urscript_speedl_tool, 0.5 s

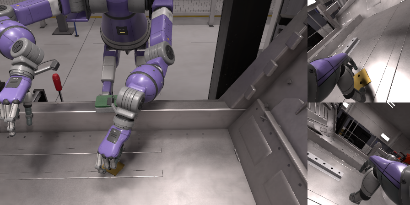R -365 471 517, -1 92 -39, -3 -39 -92, 47, tips 16 4 123, 15 89 124, 6 43 74, -10 40 66. L -135 643 532, 0 100 1, 52 -1 86, 39, tips 15 -10 115, 15 -84 116, 6 -44 74, -10 -40 66. Camera 947, 0 60 80, 100 0 0

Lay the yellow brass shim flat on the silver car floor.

speedl(in_tool([0.000, 0.000, 0.000, 0.00, 0.00, 0.00]), a=5) # right
rq_move(131) # right
set_thumb([0.000, 0.000, 0.000]) # right
set_index([0.000, 0.000, 0.000]) # right
set_middle([0.000, 0.000, 0.000]) # right
set_ring([0.000, 0.000, 0.000]) # right
speedl(in_tool([0.001, -0.002, 0.025, 0.00, 0.00, 0.00]), a=5) # left
rq_move(149) # left
set_thumb([0.000, 0.000, 0.000]) # left
set_index([0.000, 0.000, 0.000]) # left
set_middle([0.000, 0.000, 0.000]) # left
set_ring([0.000, 0.000, 0.000]) # left
